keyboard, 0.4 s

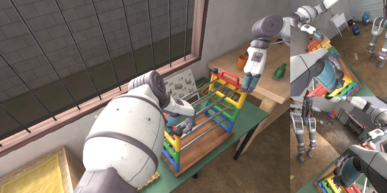R 425 503 560, 4 100 7, -60 8 -80, 34, tips 21 30 153, 34 85 155, 9 85 154. L 64 503 343, -10 99 -5, -93 -11 -36, 34, tips 21 -30 153, 34 -85 155, 9 -85 154. Base. Camera 918, -9 67 74, 99 13 0

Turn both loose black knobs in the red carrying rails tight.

R> r1 q35 x2 thumb 0 1 0 index 0 -2 0 L> a1 r1 w1 i1 q35 x3 thumb 0 -3 0 index 1 1 0 middle 0 1 0
